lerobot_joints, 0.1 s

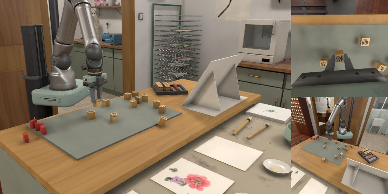R joints 14 18 -27 126 14 38 -25, 352 -240 78, 0 0 -100, 43 90 0, 27. Torso joints 511. Base. Camera 835 -1341 468, -21 93 -30, 98 22 1
{"j1.pos": 13.7, "j2.pos": 18.3, "j3.pos": -27.1, "j4.pos": 126.2, "j5.pos": 13.6, "j6.pos": 38.1, "j7.pos": -24.9, "grip.pos": 24, "t1.pos": 510.8, "forward.pos": 0.0, "left.pos": 0.0, "turn_left.pos": 0.0}

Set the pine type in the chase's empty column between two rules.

{"j1.pos": 9.9, "j2.pos": 14.8, "j3.pos": -28.5, "j4.pos": 125.2, "j5.pos": 10.6, "j6.pos": 42.0, "j7.pos": -18.5, "grip.pos": 0, "t1.pos": 510.7, "forward.pos": 0.1, "left.pos": 0.0, "turn_left.pos": 0.0}
